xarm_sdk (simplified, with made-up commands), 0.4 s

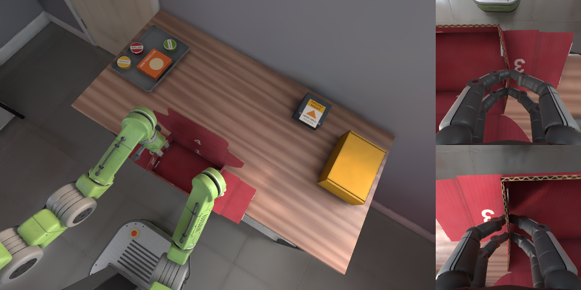R 556 -136 49, 18 0 -98, -3 100 0, 0, tips 18 -6 146, 18 6 146, -18 7 146, -18 -6 146. L 556 117 77, 4 0 -100, 1 100 0, 0, tips 18 9 146, 18 -4 145, -18 -6 145, -18 7 145. Base. Camera 422 -170 947, 29 11 -95, 53 -84 7
right.set_servo_cartesian([555.7, -136.4, 48.7, -179.9, 10.1, -178.4])
right.set_gripper_position(0)
right.move_thumb(18.3, -5.9, 146.3)
right.move_index(18.4, 6.3, 146.4)
right.move_middle(-18.4, 6.9, 145.8)
right.move_ring(-18.4, -5.6, 145.9)
left.set_servo_cartesian([555.6, 116.9, 77.4, -179.9, 2.1, 179.5])
left.set_gripper_position(0)
left.move_thumb(18.2, 9.1, 145.8)
left.move_index(18.4, -4.0, 144.8)
left.move_middle(-18.4, -6.3, 145.0)
left.move_ring(-18.4, 6.7, 145.0)
base.move(0.0, 0.0, 0.0)

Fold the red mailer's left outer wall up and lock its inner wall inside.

right.set_servo_cartesian([552.8, -131.7, 42.7, -179.8, 9.1, -178.9])
right.move_thumb(18.4, 20.5, 129.5)
right.move_index(18.4, -29.6, 120.6)
right.move_middle(-18.4, -27.2, 122.7)
right.move_ring(-18.4, 29.1, 121.6)
left.set_servo_cartesian([534.1, 170.2, 100.0, -166.6, 3.7, 180.7])
left.set_gripper_position(269)
left.move_thumb(18.2, 27.4, 146.3)
left.move_index(18.4, -28.1, 146.8)
left.move_middle(-18.4, -27.9, 146.6)
left.move_ring(-18.4, 28.0, 146.7)
base.move(-0.1, 0.0, 0.0)
